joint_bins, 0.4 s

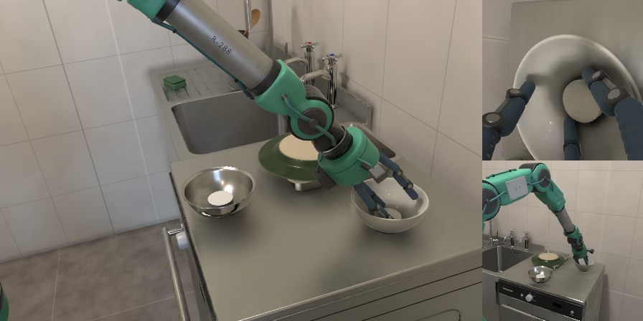R joints 22 36 27 74 -1 6 -149, 945 -379 969, 56 -23 -80, -70 -65 -30, 70. Torso joints 182. Camera 368 -889 1519, 37 79 -49, 88 -47 -9

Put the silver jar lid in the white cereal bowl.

128 125 128 129 128 130 128 166 128
